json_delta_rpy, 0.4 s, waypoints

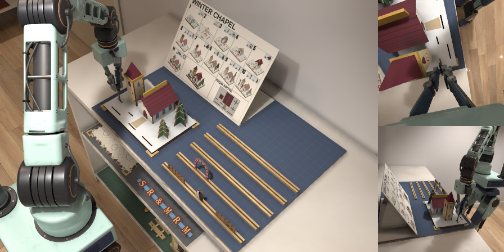R 430 385 928, 0 0 -100, -100 0 0, 13. Base. Camera -45 -543 1914, 42 48 -77, 75 -66 0

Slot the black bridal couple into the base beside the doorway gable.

{"arm": {"position": {"x": -9.2, "y": -0.5, "z": 52.6}, "rotation": {"roll": 0.1, "pitch": -0.2, "yaw": 0.3}, "grip": 0.16}, "base": {"forward": -0.4, "left": 0.4, "turn_left": 0.0}}
